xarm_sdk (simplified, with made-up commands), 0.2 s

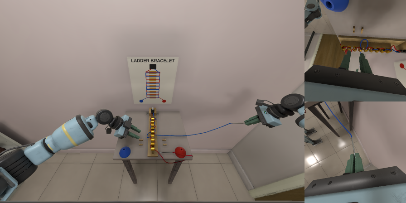R 512 -561 145, 25 27 -93, 95 -27 17, 3. L 459 83 109, -1 -71 -71, 98 -13 12, 26. Base. Head 0 40. Camera 136 0 621, 77 0 -64, 0 -100 0
right.set_servo_cartesian([511.6, -560.6, 144.5, 169.6, -18.8, 77.2])
right.set_gripper_position(27)
left.set_servo_cartesian([458.9, 82.8, 109.5, 170.7, 44.1, 76.0])
left.set_gripper_position(204)
base.move(0.0, 0.0, 0.0)
head.move(0.0, 40.1)

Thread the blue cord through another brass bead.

right.set_servo_cartesian([515.4, -612.0, 153.6, 168.5, -16.4, 76.0])
right.set_gripper_position(3)
left.set_servo_cartesian([459.0, 82.8, 109.7, 170.7, 44.1, 76.0])
